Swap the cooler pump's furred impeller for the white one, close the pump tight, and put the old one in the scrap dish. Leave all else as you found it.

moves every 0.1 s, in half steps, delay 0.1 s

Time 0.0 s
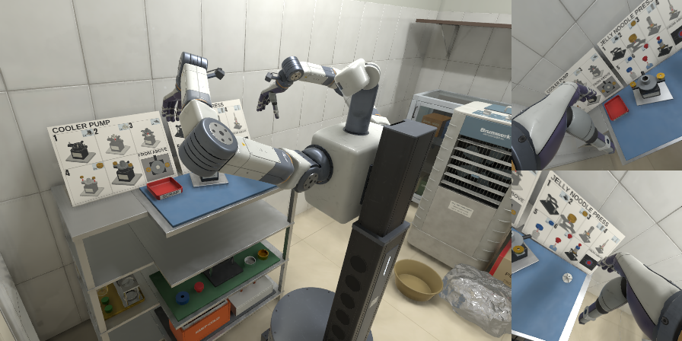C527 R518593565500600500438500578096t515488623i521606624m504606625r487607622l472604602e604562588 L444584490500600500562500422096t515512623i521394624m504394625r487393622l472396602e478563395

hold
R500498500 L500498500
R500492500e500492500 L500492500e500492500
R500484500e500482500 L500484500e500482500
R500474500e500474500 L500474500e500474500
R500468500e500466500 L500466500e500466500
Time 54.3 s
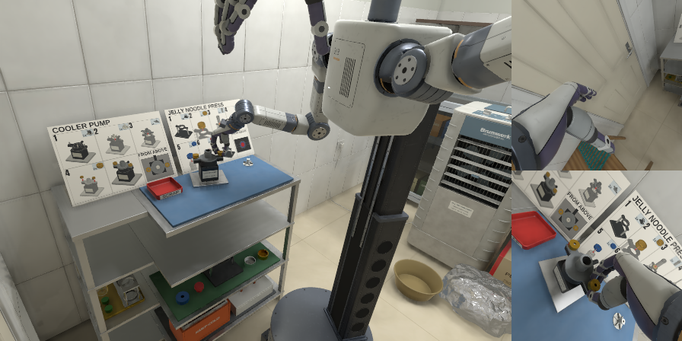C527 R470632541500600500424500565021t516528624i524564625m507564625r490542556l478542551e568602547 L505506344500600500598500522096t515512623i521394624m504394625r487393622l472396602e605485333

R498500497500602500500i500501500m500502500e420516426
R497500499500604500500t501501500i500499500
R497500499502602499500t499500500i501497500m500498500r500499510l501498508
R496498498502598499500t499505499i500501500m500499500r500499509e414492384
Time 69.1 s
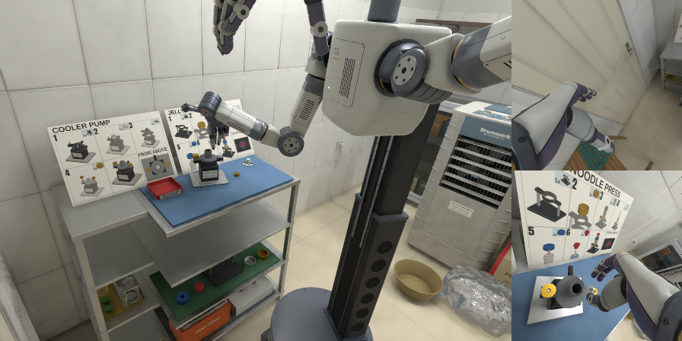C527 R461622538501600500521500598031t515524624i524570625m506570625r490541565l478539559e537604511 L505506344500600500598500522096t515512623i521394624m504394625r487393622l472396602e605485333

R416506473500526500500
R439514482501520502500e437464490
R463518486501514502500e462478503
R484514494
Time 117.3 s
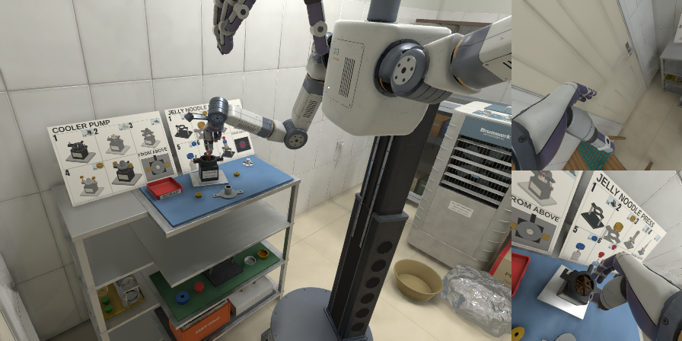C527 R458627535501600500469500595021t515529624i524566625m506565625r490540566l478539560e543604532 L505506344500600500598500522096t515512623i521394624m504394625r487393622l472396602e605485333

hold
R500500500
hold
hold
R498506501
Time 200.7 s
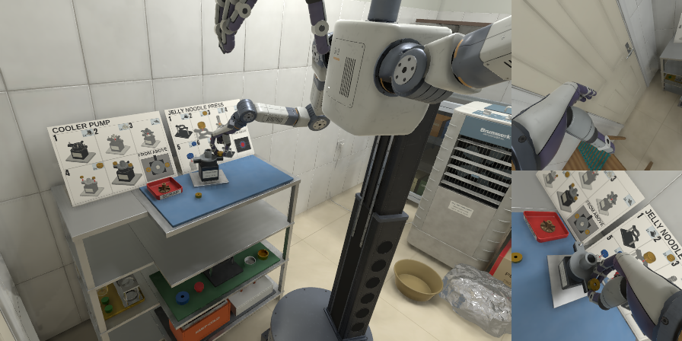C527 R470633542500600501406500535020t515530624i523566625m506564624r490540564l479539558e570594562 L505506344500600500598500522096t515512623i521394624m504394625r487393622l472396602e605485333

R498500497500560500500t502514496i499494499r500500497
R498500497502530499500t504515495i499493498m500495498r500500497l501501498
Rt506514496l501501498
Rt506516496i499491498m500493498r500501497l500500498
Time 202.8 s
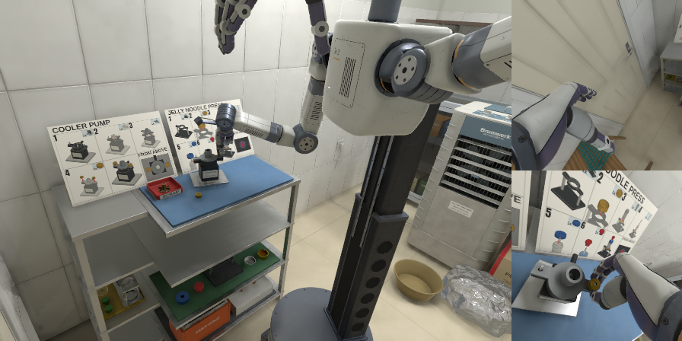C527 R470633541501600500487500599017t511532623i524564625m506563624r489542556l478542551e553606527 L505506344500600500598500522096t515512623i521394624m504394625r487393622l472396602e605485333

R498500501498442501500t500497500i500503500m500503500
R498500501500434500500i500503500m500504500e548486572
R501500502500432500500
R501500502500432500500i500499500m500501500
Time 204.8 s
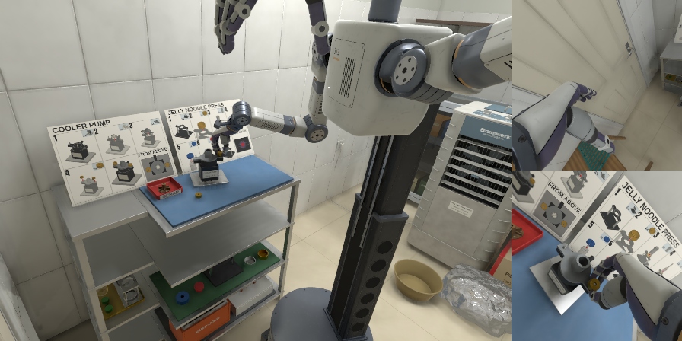C527 R470633542500600501433500574017t511532624i524564625m506562624r490541558l479540553e565602545 L505506344500600500598500522096t515512623i521394624m504394625r487393622l472396602e605485333

R497500499500558500500t510512497i498494498m500497499l500501499
R496500500502558499500t512511497r500501499l500501499
R494500499500558500500t512511497i499494498m500498499r500502499e451508446
R494500499500548500500t509511497i499495498
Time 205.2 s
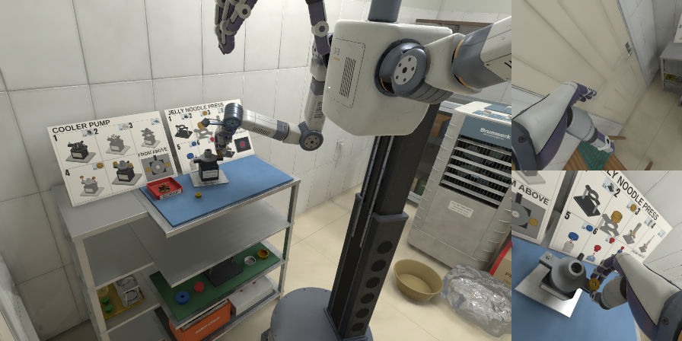C527 R470633542500600500467500594017t512531624i523564625m506562624r490542556l478542551e558606532 L505506344500600500598500522096t515512623i521394624m504394625r487393622l472396602e605485333

Rt508513496i499494498
R498500501502510499500t505514496m500496498
Rt504516495i499493498m500494498
Rt504517495i499492498m500493498
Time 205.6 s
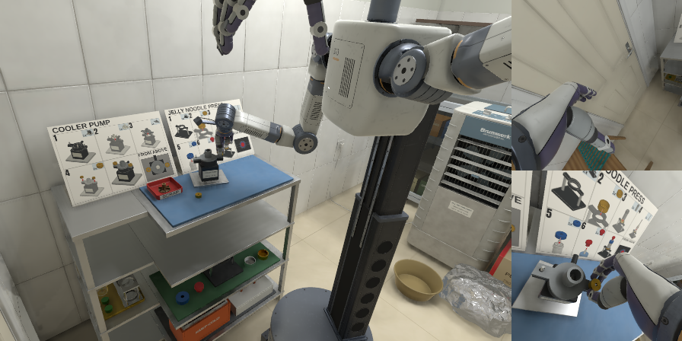C527 R469633541500600500487500599018t517531624i524564625m506564624r490543556l478542551e553606527 L505506344500600500598500522096t515512623i521394624m504394625r487393622l472396602e605485333

Rt503514496i499494498m500495498
Rt501505498i499498499m500498499
Rt500499500i500501500m500501500
Rt500497500i500503500m500503500
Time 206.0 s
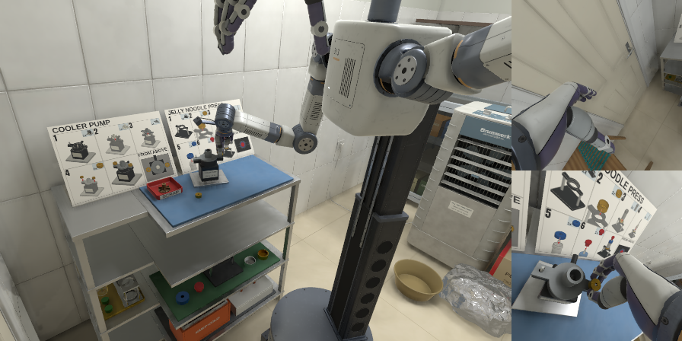C527 R469633541500600500488500599019t517530624i524564625m506564624r490543556l478542551e552606527 L505506344500600500598500522096t515512623i521394624m504394625r487393622l472396602e605485333

Rt501497500i500504500m500504500
hold
Ri500501500m500501500
Rt499498500m500501500r500499502l500499501
R500498500i500501501m500501501r500498506l500499503
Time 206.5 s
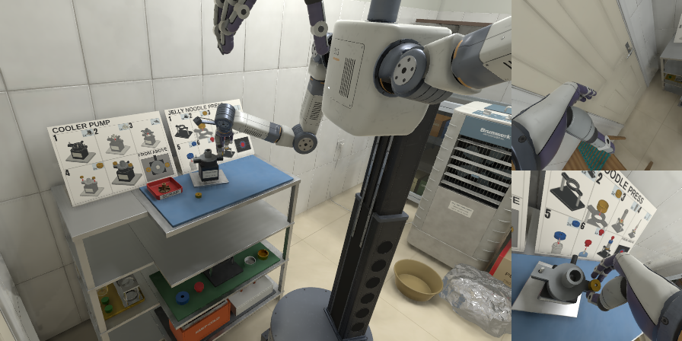C527 R469633541500600500488500599026t517527624i524568625m506568624r490543555l478542551e552606527 L505506344500600500598500522096t515512623i521394624m504394625r487393622l472396602e605485333

R500486500t498498501r500498504l500499504
R499470498m500501501r500497504l501497504
R494454483500496500500t499499500i500501500r500498504l501499505
R484446460500494500500l501499504
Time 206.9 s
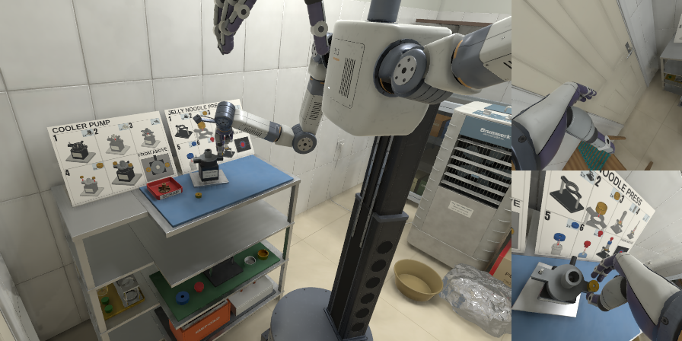C527 R469630541500600500488500599030t516524625i524569625m506569625r490541561l478540555e551606527 L505506344500600500598500522096t515512623i521394624m504394625r487393622l472396602e605485333

R472460433500492500500
R462482410499490498500r500500502l500500502e455494462
R457506399499490498500e459492455
R457524399500490500500r500501501e466492450
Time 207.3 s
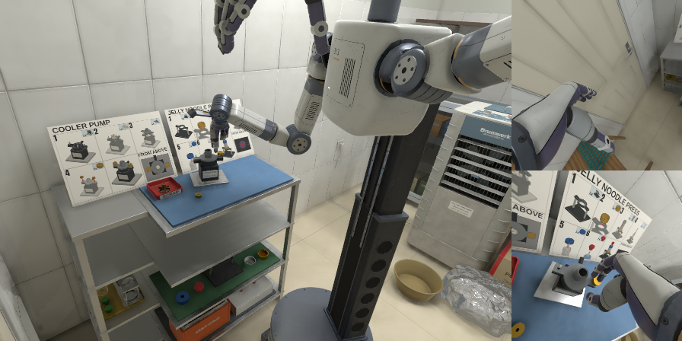C527 R464623529500600500483500598030t515524624i524570625m506569625r490539564l479539559e544605521 L505506344500600500598500522096t515512623i521394624m504394625r487393622l472396602e605485333

R461546409500490500500r500501501
R466562417500488500500
R470576431498488501500
R476588444498490501500
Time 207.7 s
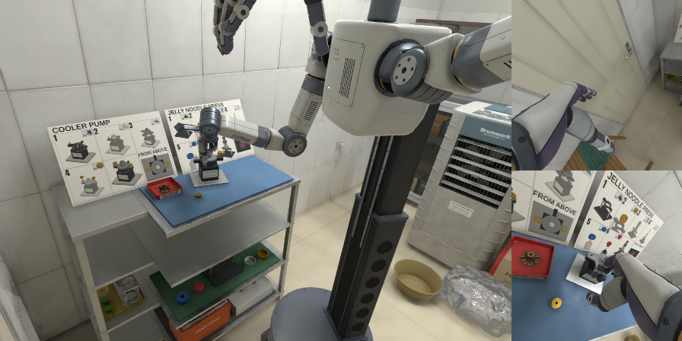C527 R456631510501600501475499597030t515524624i524570625m506569625r490540566l478539560e538604512 L505506344500600500598500522096t515512623i521394624m504394625r487393622l472396602e605485333

R484590460498490501500
R488588474498490501500e497500507
R495570489498492501500e493500523
R499550498e494500520
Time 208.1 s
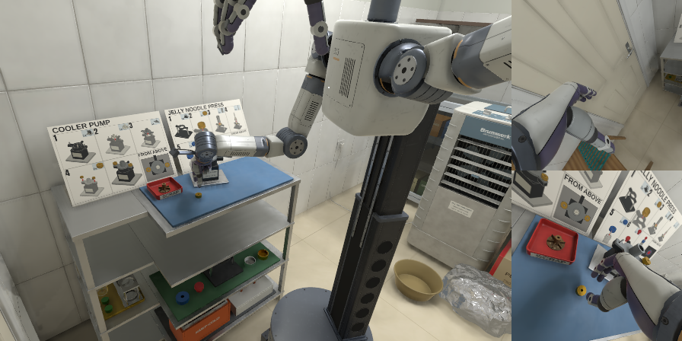C527 R452649501501600500468500595030t515524624i524570625m506569625r490540566l478539560e538603508 L505506344500600500598500522096t515512623i521394624m504394625r487393622l472396602e605485333

R500528500500498500500e499500510
hold
R500500500
hold
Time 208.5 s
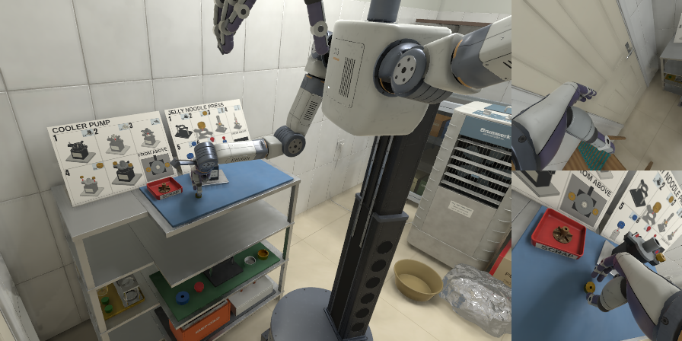C527 R452656501501600500466500594030t515524624i524570625m506569625r490540566l478539560e537603511 L505506344500600500598500522096t515512623i521394624m504394625r487393622l472396602e605485333

hold
R501506502
R503514501
R502520499
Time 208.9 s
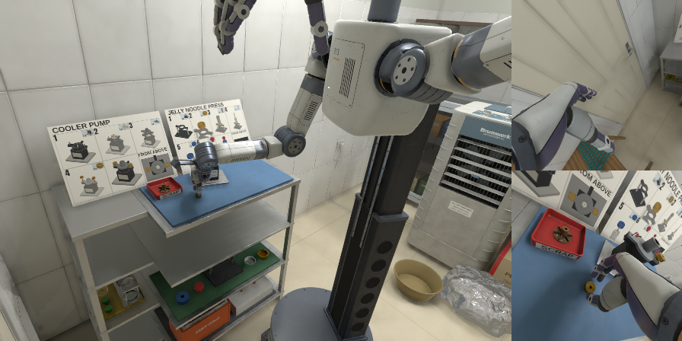C527 R452656501501600500466500594030t515524624i524570625m506569625r490540566l478539560e537603511 L505506344500600500598500522096t515512623i521394624m504394625r487393622l472396602e605485333

R501520497e495500510
R499516498e492498517
R501514502t500505500i500495500m500495500e494498516
R500510500e495498508
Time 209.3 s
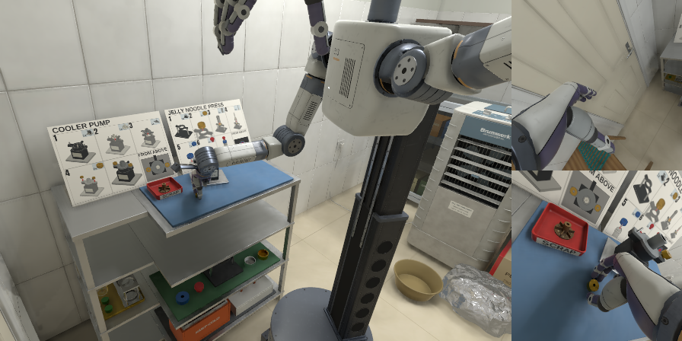C527 R452660500501600501466500594030t515524624i524570625m506569625r490540566l478539560e536603512 L505506344500600500598500522096t515512623i521394624m504394625r487393622l472396602e605485333

R500506500i500495500m500495500
Ri500499500m500499500
Rt501509498i499496499m500496498r500500498l501500498
Rt501516495i499492497m500493496r500500497l501500497
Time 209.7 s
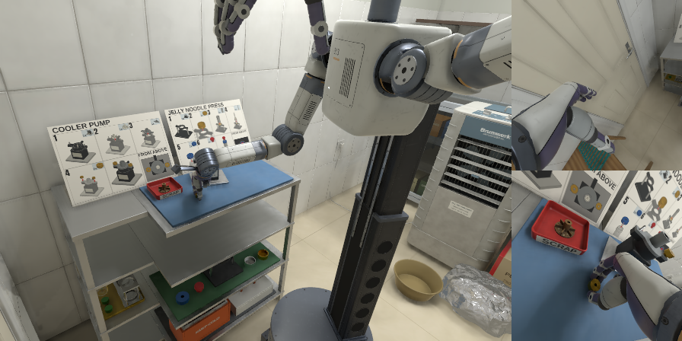C527 R452661500501600500466500594022t515528624i524565626m506565626r490540566l478539560e535603513 L505506344500600500598500522096t515512623i521394624m504394625r487393622l472396602e605485333

Rt502519494i499490497m500491496
Rr500500497l501500497
R500492500500498500500r500500497
R500476500501494502500m500492497l501500498
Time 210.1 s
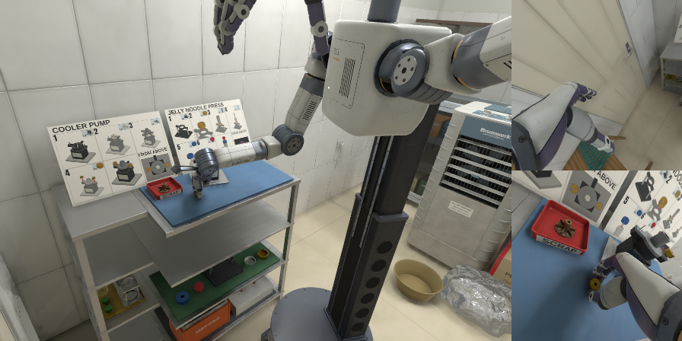C527 R452661500501600500466500594018t516530624i524564625m506563624r490540563l479539557e535603513 L505506344500600500598500522096t515512623i521394624m504394625r487393622l472396602e605485333

R499458503501486502500r500500497l500500498
R499448506500474500500e510504541
R496444509500464500500r500501497l500500498e506500558
R496442517500460500500e507498564
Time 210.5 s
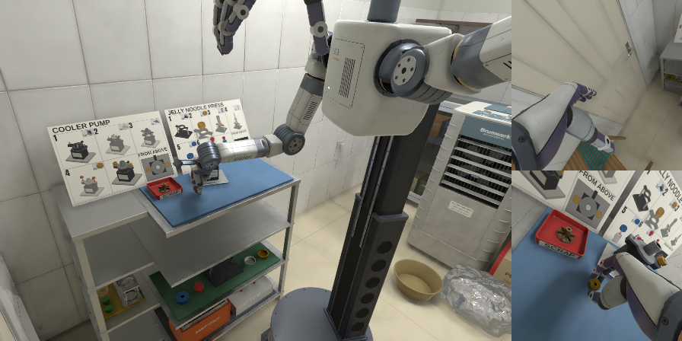C527 R452654501500600501457499590018t516531624i524564625m506563624r490540559l479539554e537604517 L505506344500600500598500522096t515512623i521394624m504394625r487393622l472396602e605485333

R497444521499460498500t501517494i498491497l500501498e510496560
R496448524499462498500e508494561
R494450528500462500500r499501499
R492452531500460500500
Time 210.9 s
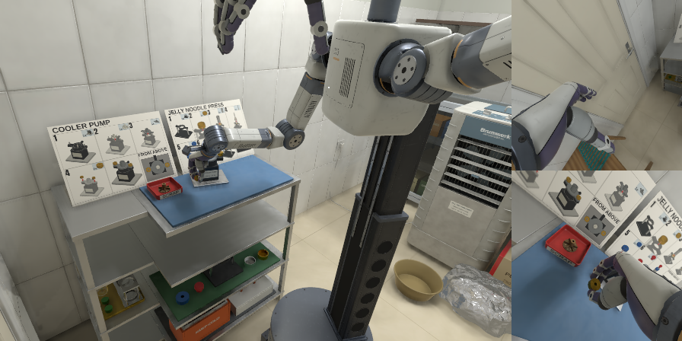C527 R451642505500600501434500575018t516531624i524564625m506563624r490541557l479540552e538603530 L505506344500600500598500522096t515512623i521394624m504394625r487393622l472396602e605485333

R490454537500460500500r500501499l500501499
R491458541498460501500
R490462544498462501500
R490464547500462500500t500517495r499502499l500501500
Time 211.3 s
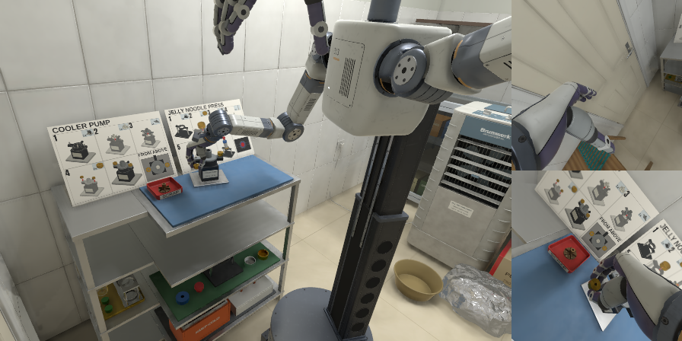C527 R450633512500600501416500554018t516531623i524564625m506563624r490542556l478541551e540600544 L505506344500600500598500522096t515512623i521394624m504394625r487393622l472396602e605485333

R489468550500462500500
R489470550500460500500
R487474551500460500500
R488480552499462498500
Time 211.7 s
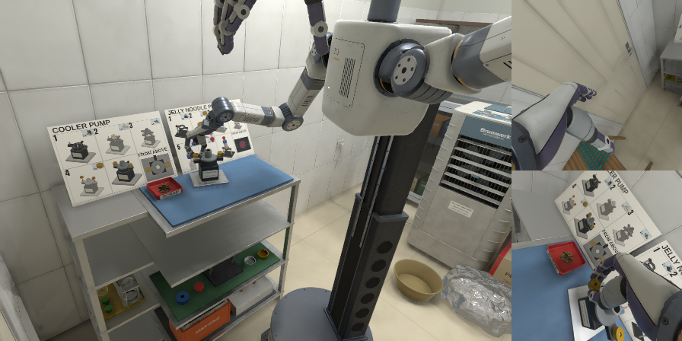C527 R448626522500600501404500528018t515531624i524564625m506563624r489543556l478542551e541593559 L505506344500600500598500522096t515512623i521394624m504394625r487393622l472396602e605485333

R489488550498466501500e506452565
R492498540498472501500
R494504525500482500500
R498504511500492500500
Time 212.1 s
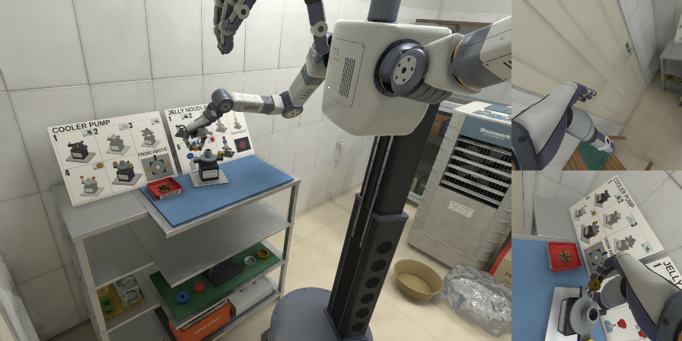C527 R445624531500600501400500504018t515531624i524564625m506563624r489543556l478542551e542584572 L505506344500600500598500522096t515512623i521394624m504394625r487393622l472396602e605485333

hold
hold
hold
R502504499
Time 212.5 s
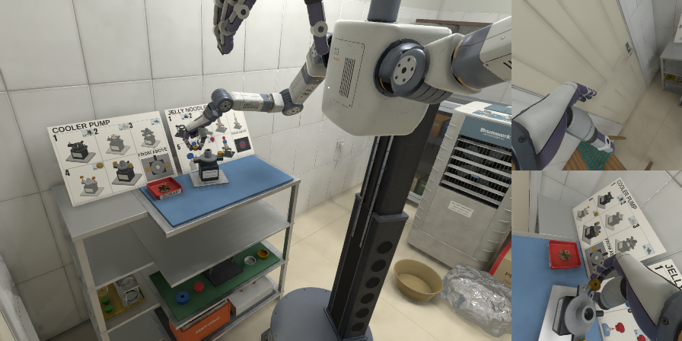C527 R445624533500600501400500500018t515531624i524564625m506563624r489543556l478542551e542583573 L505506344500600500598500522096t515512623i521394624m504394625r487393622l472396602e605485333

R502508499500498500500
R502514499
R500518500500498500500
R500518500
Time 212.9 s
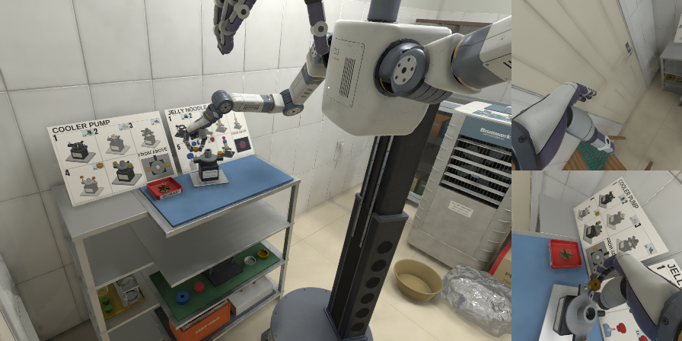C527 R445626533500600501400500500018t515531624i524564625m506563624r489543556l478542551e543583573 L505506344500600500598500522096t515512623i521394624m504394625r487393622l472396602e605485333

R500516500
R500512500
R500510500
R500508500
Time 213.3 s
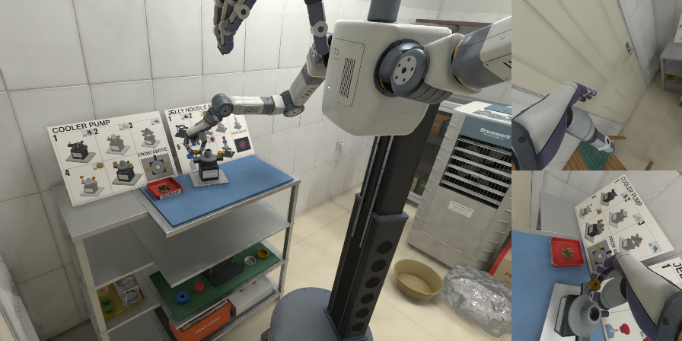C527 R445630533500600500400500499018t515531624i524564625m506563624r489543556l478542551e543584572 L505506344500600500598500522096t515512623i521394624m504394625r487393622l472396602e605485333

R500506500
R500504500
hold
hold
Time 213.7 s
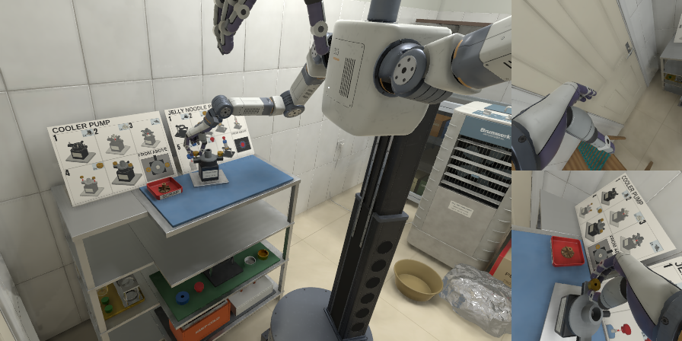C527 R445631533500600501400500499018t515531624i524564625m506563624r489543556l478542551e543584572 L505506344500600500598500522096t515512623i521394624m504394625r487393622l472396602e605485333

hold
R500506500
R500512500500506500500t502518494m499493498
R500512500500536500500
R499504498500572500500
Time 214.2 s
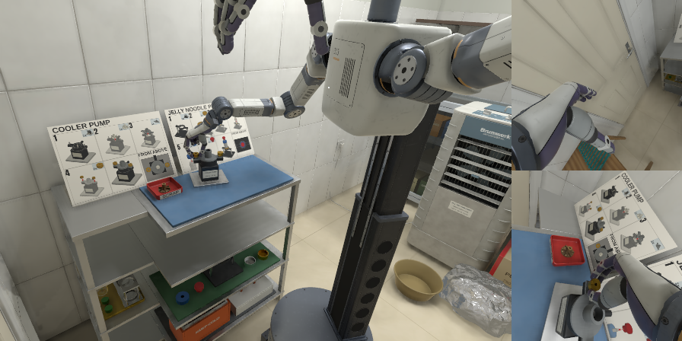C527 R445632533500600500400500503018t515531624i524564625m506563625r489543556l478542551e544585571 L505506344500600500598500522096t515512623i521394624m504394625r487393622l472396602e605485333

R499502498500602500500
R499502498500616500500
R497502499502620499500e448542374
R497502499502620499500
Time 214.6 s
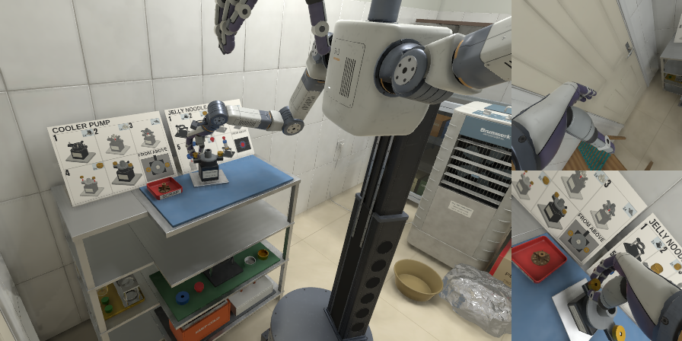C527 R445632532500600500426500567018t515531624i524564625m505563625r489543556l478542551e541597552 L505506344500600500598500522096t515512623i521394624m504394625r487393622l472396602e605485333

R498502501502620499500
R498502501502620499500
R498502501502612499500e419478407
R497500502502598499500t502515495i499492498m500494498e429472403
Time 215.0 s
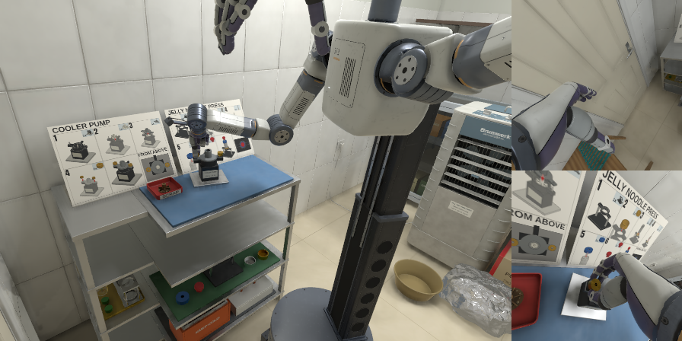C527 R445632532500600500499500600018t515531624i524564625m505563625r489543556l478542551e528599528 L505506344500600500598500522096t515512623i521394624m504394625r487393622l472396602e605485333

R498502501501536497500t501506498i499497499m500497499e476490437
R500502500500464500500t501500500i500501500m500501500
R501502502500412500500t501497500i500503500m500502500
R501500502500390500500t500497500i500503500m500503500
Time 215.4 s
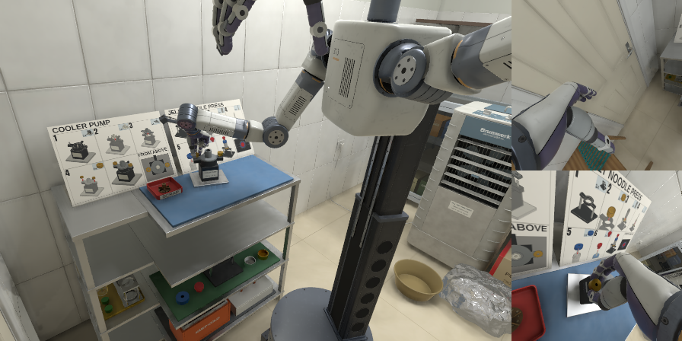C527 R445632532500600500508500600020t515529624i524565625m505564625r489543556l478542551e522598517 L504506344500600500598500522096t515512623i521394624m504394625r487393622l472396602e605485333

R501500502500380500500e583520604
R501500502500378500500i500499500m500501500
R503500501500380500500t500499500i500499500m500501500r500499502l500499501
R503500501498380501500t500502501m501497500r501497510l501497509e556468633
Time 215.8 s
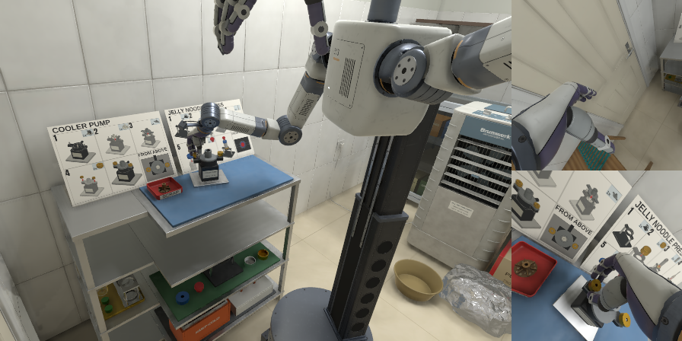C527 R445633532501600501432500574025t515527624i524566625m505567625r489543556l478542551e538602536 L505506344500600500598500522096t515512623i521394624m504394625r487393622l472396602e605485333

R501500502498386501500t501502500i500501500m501499499l501497508
R501498502498394501500t501509498i499497499m501496498r500499505l501499504
R500498500497456502500t500501500i500501500m501500500r500500502l500500502
R500498500497534502500t500507499i500497500m500496500r499500500l501500500
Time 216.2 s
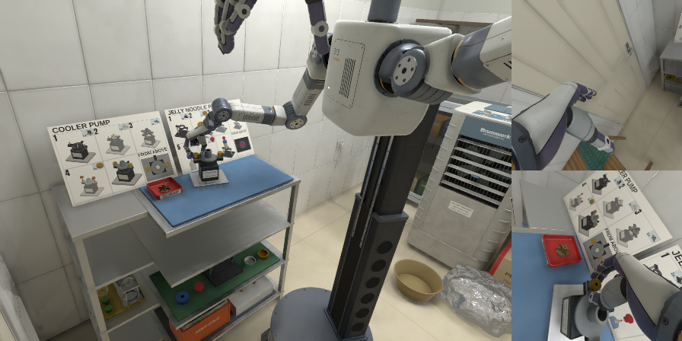C527 R445633533501600502400500508020t516530623i524566625m506565624r490540565l479539558e545593561 L505506344500600500598500522096t515512623i521394624m504394625r487393622l472396602e605485333

R498498497498590501500t501514497i499494499m499493499r500500497l500501498
R498498497500610500500t502518494i499491498m499491497r500500497l501500497
R497500499500618500500r500500497l501500497e450532376
R497500499502622499500t503518494i499491497m500491496r500500497l501501498
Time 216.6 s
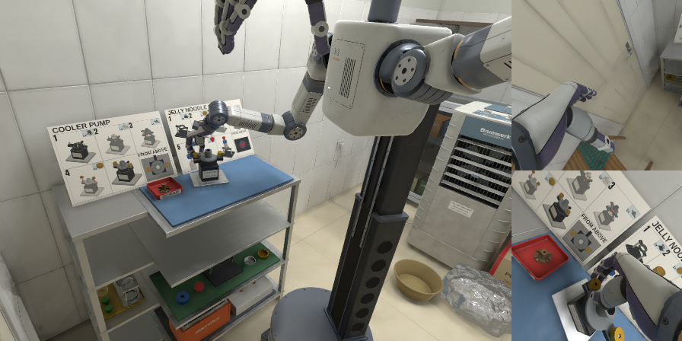C527 R446633533500600499423501563018t514531624i524565625m506563625r490540562l479539556e544600546 L505506344500600500598500522096t515512623i521394624m504394625r487393622l472396602e605485333

R496498500502620499500l500500498
R494498499502620499500t504518494m500492497r500500497l500500498
R496498500502616499500t505519494i498492498r500501497l500500498e413468411
R496498500502604499500t505516495i499493498m500493497r500500498
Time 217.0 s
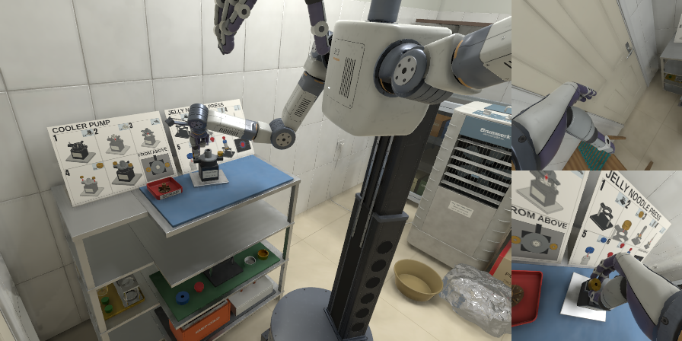C527 R445633532500600499495501600017t513531624i524564624m506562624r490540559l479540554e530601523 L505506344500600500598500522096t515512623i521394624m504394625r487393622l472396602e605485333

R497498499502544499500t502507498i499497499m500497499r500500501l501500500
R498498501502468499500t500499500i500501500m500501500l500500501
R499498503500412500500t500497500i500502500m500502500
R499498503501388502500t500497500l500500501e580530589
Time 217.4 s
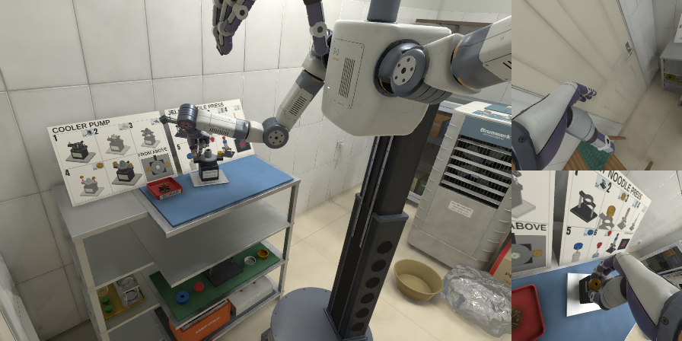C527 R445633532501600500508500600020t513529624i524566625m506564625r490540559l479540554e523598516 L504506344500600500598500522096t515512623i521394624m504394625r487393622l472396602e605485333

R501498502501382502500
R501500502500380500500i500499500
R501500502500382500500e565486625
R501500502500382500500t502502501i500499501m500498501r500500506l500499505
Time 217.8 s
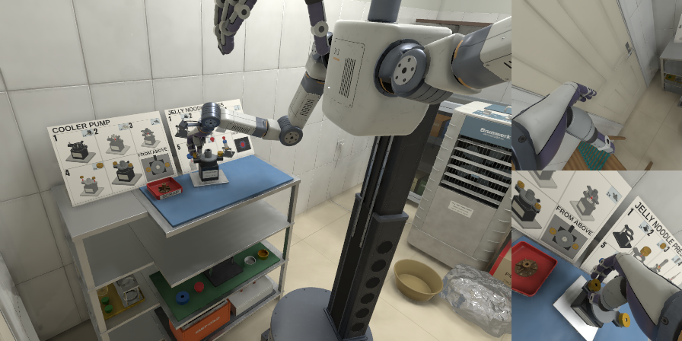C527 R445632532501600501432500574023t513527624i524566625m506565625r490540560l478540554e538602535 L505506344500600500598500522096t515512623i521394624m504394625r487393622l472396602e605485333

R501500502498384501500t502504500i499500500m500498500
R501500502497396499500t503512497i499495499m500494498r500500502l501500502
R499498503497460502500t502518494i499492497m500491496r500500497l501501497
R498498501498534501500i499491497r500500497l501501497
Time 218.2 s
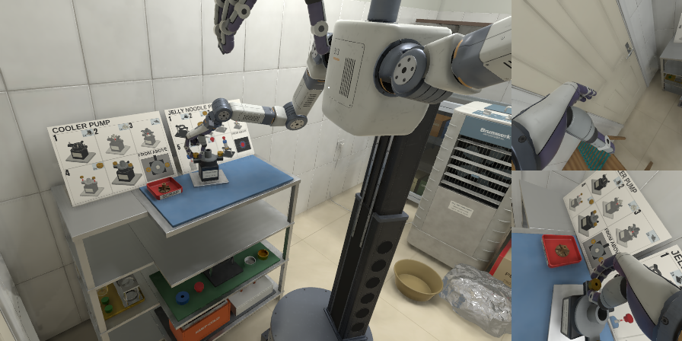C527 R445633533500600502400500509019t516530624i524565625m506564625r490540564l479539558e546594560 L505506344500600500598500522096t515512623i521394624m504394625r487393622l472396602e605485333

R498498497498588501500t499515495i499492498r500500497l501500498
R496498498500612500500t500516495r500500497l500500498e467546381
R497498499500620500500t501517495i499492498m500491497l500500498
R498498501500620500500r500500497l500500498
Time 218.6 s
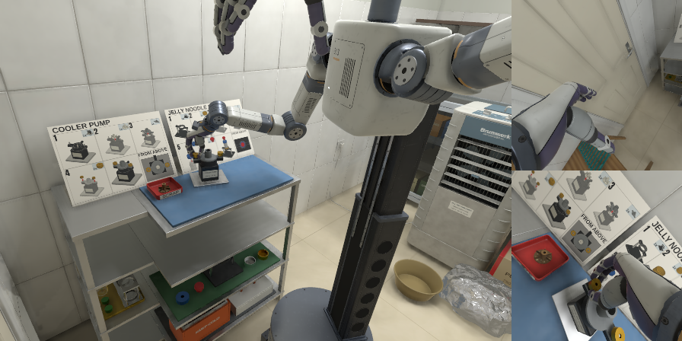C527 R445633532500600500423500563018t513531623i524564625m506564625r490540560l479540555e544600546 L505506344500600500598500522096t515512623i521394624m504394625r487393622l472396602e605485333

R498498501502622499500t503517495l500501498
R498500501502622499500e413480397
R498498501502614499500i498494499m499492497r499501498l500501498
R498498501502606499500t503514496i499495499m499493497r500501499
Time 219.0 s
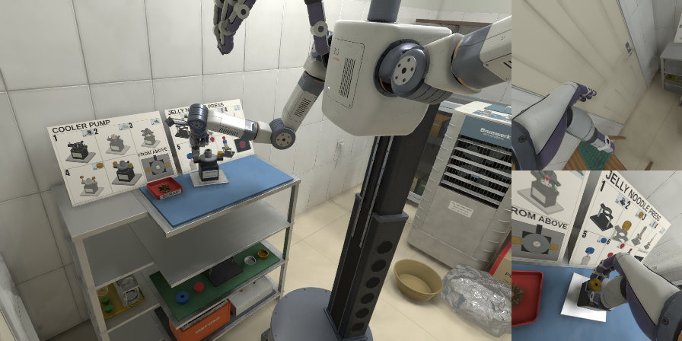C527 R445633532500600499495500600018t513531624i524563625m507563625r490540558l479541552e530601522 L505506344500600500598500522096t515512623i521394624m504394625r487393622l472396602e605485333

R498500501501544497500t501506498i500498499m500497499l501500500
R500500500502468499500t500499500i500500499m501501500r500499501l500500501
R501498502500410500500t500497500i500502500m501502500r500499501
R501498502500388500500t500497500i500503500m500503500e580532589
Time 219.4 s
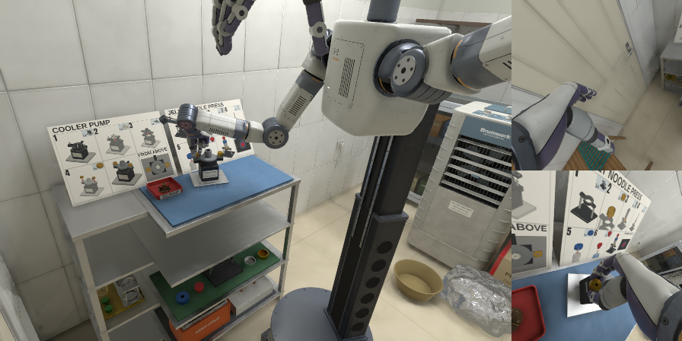C527 R445633532500600500508500600020t513529624i524564625m506565625r490540557l478541552e523598516 L504506344500600500598500522096t515512623i521394624m504394625r487393622l472396602e605485333

R501500502500382500500
R501502502500382500500i500501500m500501500
R501502502500380500500t501499500m500501500r500500502l500500502e569488624
R503500501498380501500t502503501i499498501m500496500r500500508l501498507
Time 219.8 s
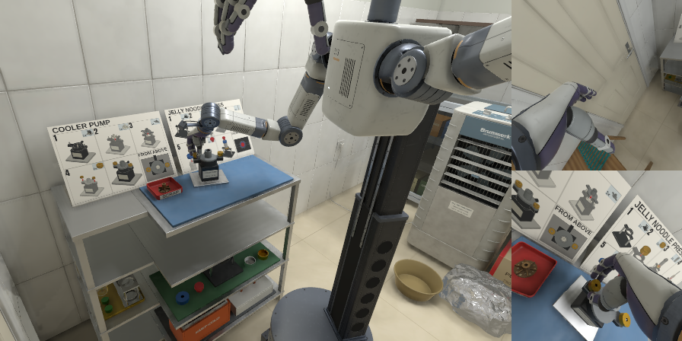C527 R445633532501600501433500574025t513527624i524567625m506567625r490540558l478541552e538602534 L505506344500600500598500522096t515512623i521394624m504394625r487393622l472396602e605485333

R503500501498386501500t502504501i499497501
R501498502498394501500t501504500i499499500m500498500
R500498500498456501500t501510497i499495498m500495498r499501499l500500499
R498500501497534499500t501516494i499492497m500492496r500500497
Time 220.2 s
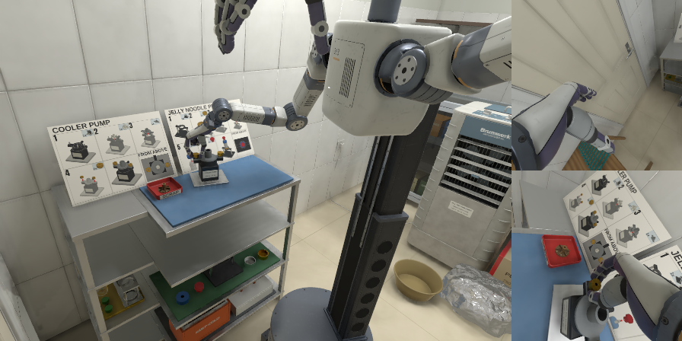C527 R445632533500600502400500508021t515529625i523566626m506565626r490540565l479539559e546594559 L505506344500600500598500522096t515512623i521394624m504394625r487393622l472396602e605485333

R498500497498588501500t501516495l501500497e486544407
R499498498500612500500t502516495i499492498r500500497l501501497
R497498499500620500500t502518495i499491498m499492498r500500497
R497500499500620500500m499492497r500500497l500500498
